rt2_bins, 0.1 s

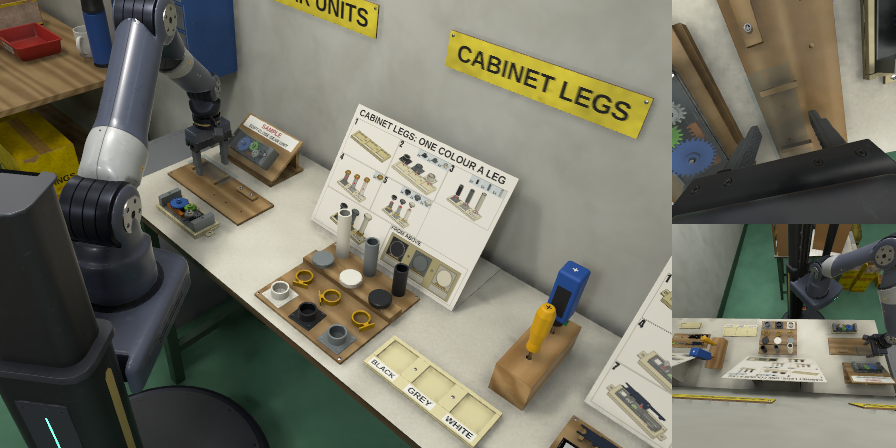R 567 -29 33, 0 -1 -100, -80 61 0, 70. Base. Camera -692 -472 877, 78 7 -62, 12 -99 4

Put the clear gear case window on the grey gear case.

0 128 128 126 128 128 128 93 128 128 128
